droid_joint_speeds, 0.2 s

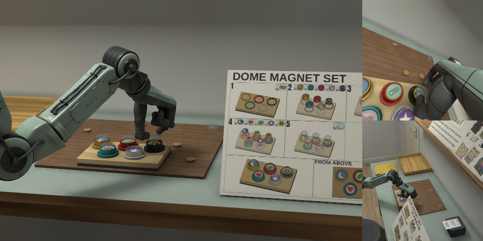R joints 35 8 113 7 -85 -9, 535 -261 65, 0 1 -100, 91 -41 0, 18, tips 23 30 129, 23 81 131, 8 53 76, -13 51 67. Torso joints 632. Base. Camera -882 -771 622, 90 28 -32, 28 -96 -3

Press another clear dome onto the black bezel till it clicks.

[0.01, -0.01, 0.01, 0.00, 0.00, -0.01, 0.98, 0.000, 0.000, 0.000, 0.000, 0.000, 0.000, 0.000, 0.000, 0.000, 0.000, 0.000, 0.000, 0.000, 0.000, 0.000, 0.00]
